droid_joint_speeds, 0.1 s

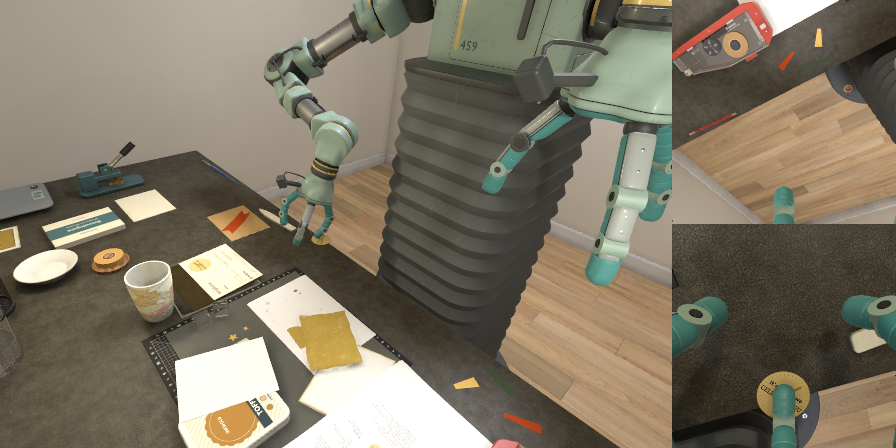R joints 43 48 -94 123 52 -99 -108, 359 -232 39, 32 -11 -94, -69 -70 -15, 82, tips 0 -49 147, 43 25 147, -42 24 147. L joints 104 57 -96 111 -118 114 -73, 449 301 371, 0 0 -100, 0 -100 0, 142, tips 0 82 147, 71 -41 147, -71 -41 147. Torso joints 476. Camera 812 367 531, -58 -61 -53, -75 66 5

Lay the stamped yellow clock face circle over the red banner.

[-0.42, 0.34, 0.03, 0.38, -1.05, 0.47, 0.38, 0.55, 0.000, 0.040, 0.001, -0.041, -0.024, 0.000, 0.042, -0.026, 0.000, 0.00, 0.00, 0.00, 0.00, 0.00, 0.00, 0.00, 0.00, 0.000, 0.000, 0.000, 0.000, 0.000, 0.000, 0.000, 0.000, 0.000, 0.000]
